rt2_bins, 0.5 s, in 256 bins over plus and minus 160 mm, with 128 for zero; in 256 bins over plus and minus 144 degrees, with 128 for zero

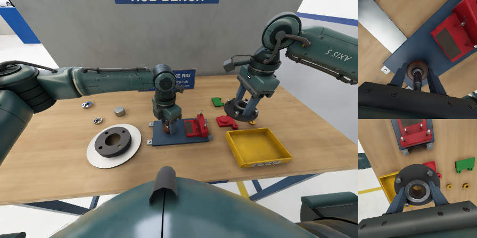R 406 -251 146, 1 0 -100, 100 1 1, 54. L 428 9 38, -1 1 -100, -81 -59 1, 47. Base. Head -5 46. Camera 111 -7 409, 69 -6 -72, -9 -100 0

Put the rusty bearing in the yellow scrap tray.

0 128 128 128 128 128 128 153 128 128 152 128 128 128 172 128 128 128 128 128
